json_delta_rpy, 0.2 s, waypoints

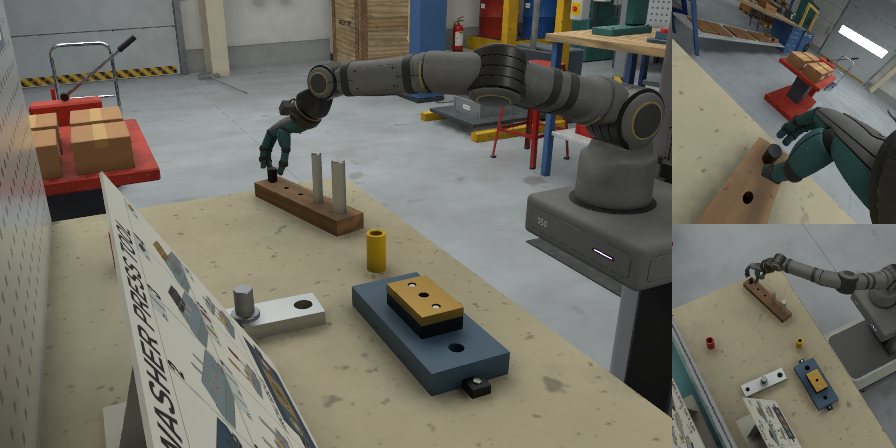R 603 -355 63, 30 8 -95, 25 -97 0, 39, tips 13 13 105, 20 65 106, 6 63 105. Base. Camera 928 846 442, -33 -86 -38, -93 37 -3

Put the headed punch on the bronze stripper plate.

{"arm": {"position": {"x": 2.6, "y": 1.1, "z": -10.0}, "grip": 0.38, "thumb": {"thumb_x": 0.0, "thumb_y": 3.0, "thumb_z": 0.0}, "index": {"index_x": 0.0, "index_y": -5.4, "index_z": -0.1}, "middle": {"middle_x": 0.0, "middle_y": -4.2, "middle_z": 0.0}}, "base": {"forward": 0.3, "left": -0.2, "turn_left": 0.0}}
